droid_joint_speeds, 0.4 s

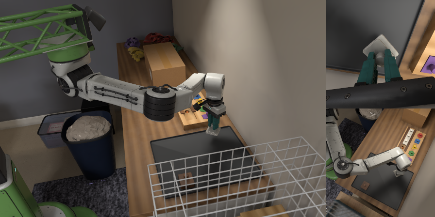R joints 67 90 -104 103 86 -76 34, 829 -218 103, 0 0 -100, -5 100 0, 18. Torso joints 412. Base. Camera 213 -927 852, 38 73 -57, 86 -50 -7

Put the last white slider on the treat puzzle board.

[-0.21, 0.00, 0.01, 0.26, -0.07, -0.03, -0.21, 1.00, 0.003, 0.000, 0.000, 0.000]
